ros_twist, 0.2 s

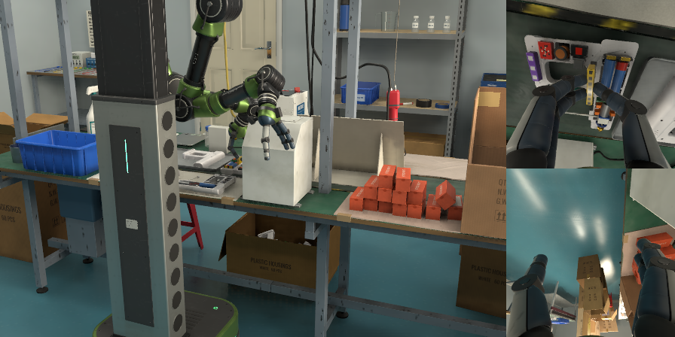R -4 -462 993, -4 -30 -95, 99 -14 0, 126, tips 0 -75 146, 12 74 147, -12 74 147. L 464 -109 810, 0 -4 -100, -6 100 -4, 5, tips 0 11 145, 12 -12 146, -12 -11 146. Base. Camera -1633 -1087 1468, 88 38 -29, 40 -92 -1

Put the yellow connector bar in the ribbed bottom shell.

right_twist: {linear: {x: 0.000, y: 0.000, z: 0.000}, angular: {x: 0.00, y: 0.00, z: 0.00}}
right_gripper: {position: 0.126}
right_thumb: {thumb_x: 0.000, thumb_y: 0.000, thumb_z: 0.000}
right_index: {index_x: 0.000, index_y: 0.000, index_z: 0.000}
right_middle: {middle_x: 0.000, middle_y: 0.000, middle_z: 0.000}
left_twist: {linear: {x: 0.000, y: 0.003, z: 0.001}, angular: {x: 0.00, y: 0.00, z: 0.00}}
left_gripper: {position: 0.000}
left_thumb: {thumb_x: 0.000, thumb_y: 0.000, thumb_z: 0.000}
left_index: {index_x: 0.000, index_y: 0.000, index_z: 0.000}
left_middle: {middle_x: 0.000, middle_y: 0.000, middle_z: 0.000}
cmd_vel: {linear: {x: 0.000, y: 0.000}, angular: {z: 0.00}}
